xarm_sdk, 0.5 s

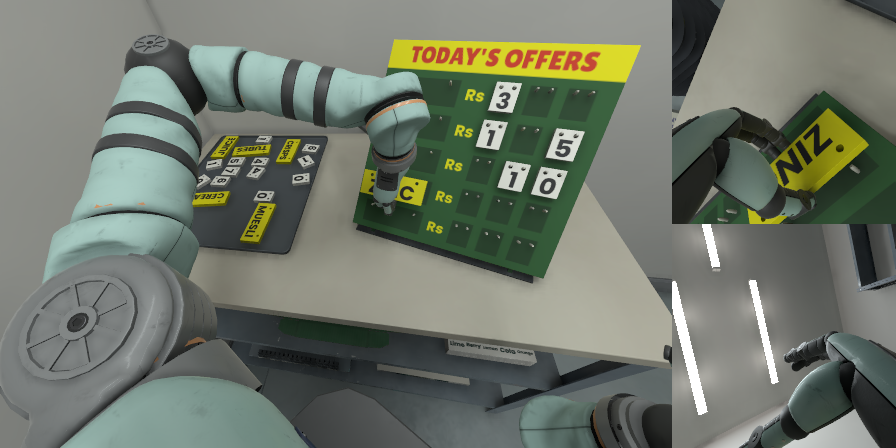R 289 -113 315, 15 44 89, 5 -90 44, 81, tips 13 -10 103, 18 89 104, 3 90 105. L 494 239 130, 74 18 -65, 63 16 76, 43, tips 12 -12 104, 18 -67 105, 3 -68 105. Base. Head 39 42. Camera 141 53 483, 46 47 -75, 62 -78 -10
right.set_servo_cartesian([289.3, -112.8, 315.2, 26.3, -8.9, 178.8])
right.set_gripper_position(850)
right.move_thumb(12.6, -10.4, 103.3)
right.move_index(17.8, 89.1, 104.3)
right.move_middle(3.4, 89.7, 105.3)
left.set_servo_cartesian([494.1, 238.8, 129.5, 130.8, 0.4, 103.9])
left.set_gripper_position(450)
left.move_thumb(12.4, -11.9, 104.4)
left.move_index(18.0, -66.9, 105.4)
left.move_middle(3.0, -67.5, 105.0)
base.move(0.0, 0.0, 0.0)
head.move(39.0, 42.0)

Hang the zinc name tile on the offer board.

right.set_servo_cartesian([288.9, -112.5, 315.3, 26.4, -8.8, 178.8])
right.move_thumb(12.6, -10.3, 103.3)
right.move_index(17.8, 89.0, 104.3)
right.move_middle(3.4, 89.6, 105.3)
left.set_servo_cartesian([502.5, 235.1, 124.1, 130.0, 0.1, 102.7])
left.set_gripper_position(298)
left.move_thumb(13.7, -32.4, 100.5)
left.move_index(17.6, -53.3, 103.6)
left.move_middle(3.1, -60.0, 103.5)
